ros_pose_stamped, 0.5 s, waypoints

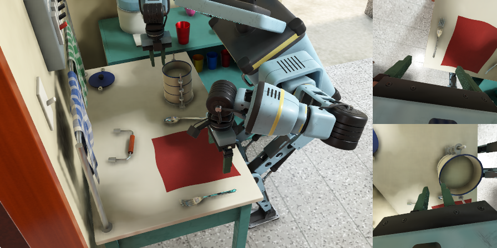R 448 -122 315, 0 1 -100, -100 7 0, 30. L 395 431 344, 0 0 -100, 0 -100 0, 110. Base. Camera 662 1095 1145, -18 -70 -69, -96 28 -3
right_pose: {position: {x: 0.4477, y: -0.1225, z: 0.3146}, orientation: {x: -0.681, y: 0.732, z: 0.002, w: 0.005}}
right_gripper: {position: 0.0300}
left_pose: {position: {x: 0.3947, y: 0.4310, z: 0.3442}, orientation: {x: 1.000, y: 0.000, z: 0.000, w: 0.001}}
left_gripper: {position: 0.1100}
base: {forward: 0.0000, left: 0.0000, turn_left: 0.000}

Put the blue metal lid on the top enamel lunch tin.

right_pose: {position: {x: 0.4824, y: -0.1537, z: 0.3159}, orientation: {x: -0.758, y: 0.652, z: 0.000, w: 0.002}}
right_gripper: {position: 0.0440}
left_pose: {position: {x: 0.3947, y: 0.4309, z: 0.3442}, orientation: {x: 1.000, y: 0.000, z: 0.000, w: 0.001}}
